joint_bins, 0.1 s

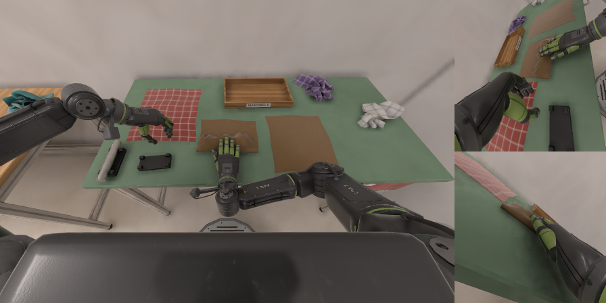R joints 44 16 -102 114 -25 -101 97, 384 13 819, 48 -1 -88, 88 0 48, 30, tips 56 104 74, 27 144 97, 4 154 101, -17 143 100, -40 123 85. L joints 67 73 -70 119 90 -55 -12, 414 233 961, -1 0 -100, -58 81 1, 36, tips 15 -22 125, 21 -72 125, 4 -72 125, -13 -73 121, -27 -75 109. Torso joints 434. Base. Head 0 58. Camera 90 2 1388, 53 0 -85, 0 -100 0

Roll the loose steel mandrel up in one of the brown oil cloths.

130 128 128 126 130 130 129 74 128 128 128 128 128 128 128 128 128 128 129 126 128 128 128 128 128 128 128 128 128 128 95 128 128 128 128 128 128 128 128 128 128 128 128 128 128 128 128 128 128 128 128 128
